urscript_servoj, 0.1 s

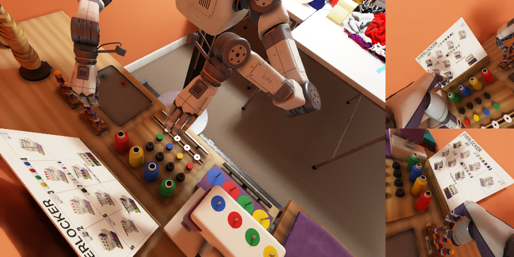R joints 56 20 -61 86 47 -66 16, 614 1 934, -1 -1 -100, 77 64 -1, 4, tips 15 35 124, 24 55 126, 6 54 126, -10 42 58, -22 40 53. L joints 43 62 -30 126 54 -90 45, 501 291 1073, 0 0 -100, -100 0 0, 96, tips 15 12 123, 21 -106 124, 4 -106 125, -13 -107 122, -28 -104 102. Torso joints 746. Base. Camera 790 448 1550, -50 -19 -85, -65 73 22
servoj([0.9857, 0.3455, -1.0616, 1.5005, 0.8267, -1.1602, 0.2731]) # right
rq_move(243) # right
set_thumb([0.015, 0.035, 0.124]) # right
set_index([0.024, 0.055, 0.126]) # right
set_middle([0.006, 0.054, 0.126]) # right
set_ring([-0.010, 0.042, 0.058]) # right
set_little([-0.022, 0.040, 0.053]) # right
servoj([0.7551, 1.0748, -0.5172, 2.1962, 0.9501, -1.5760, 0.7833]) # left
rq_move(0) # left
set_thumb([0.015, 0.012, 0.123]) # left
set_index([0.021, -0.106, 0.124]) # left
set_middle([0.004, -0.106, 0.125]) # left
set_ring([-0.013, -0.107, 0.122]) # left
set_little([-0.028, -0.104, 0.102]) # left
set_torso([0.746])
set_base([0.000, 0.000, 0.0000])

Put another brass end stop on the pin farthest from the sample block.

servoj([0.9641, 0.3165, -1.0709, 1.3962, 0.8167, -1.0803, 0.2180]) # right
rq_move(255) # right
set_thumb([0.016, 0.043, 0.122]) # right
set_index([0.023, 0.051, 0.125]) # right
set_middle([0.006, 0.051, 0.124]) # right
set_ring([-0.010, 0.041, 0.058]) # right
set_little([-0.021, 0.040, 0.053]) # right
servoj([0.7539, 1.0758, -0.5158, 2.1972, 0.9514, -1.5749, 0.7840]) # left
set_base([0.000, 0.000, -0.0001])
